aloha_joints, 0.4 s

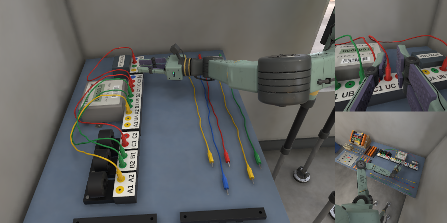R joints -18 108 112 127 4 -68 60, 712 -386 127, 79 -60 -9, -60 -80 3, 18. Torso joints 620. Base. Camera 924 365 617, -27 -69 -68, -91 41 -6
[-0.322, 1.882, 1.950, 2.221, 0.069, -1.184, 1.054, 0.15, 0.620, 0.000, 0.000, 0.000]

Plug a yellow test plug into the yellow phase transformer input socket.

[-0.736, 1.901, 1.812, 2.211, 0.371, -0.361, 0.989, 0.14, 0.621, 0.000, 0.000, 0.000]
